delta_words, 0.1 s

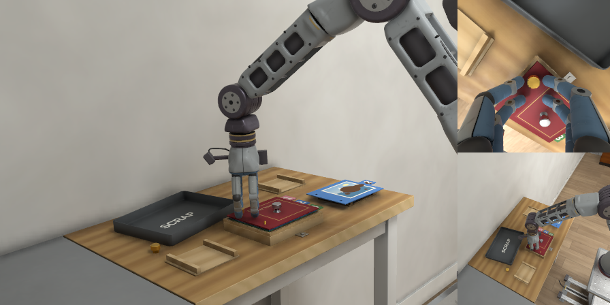R 16 436 1230, 1 100 0, 6 0 100, 29, tips 18 -23 147, 18 22 147, -18 22 146, -18 -22 146. Base. Camera 492, -1 24 97, 100 6 0

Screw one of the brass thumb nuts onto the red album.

R left 2 away 9 ccw 32t500500500i500500500m500500500r500501500 B500500500
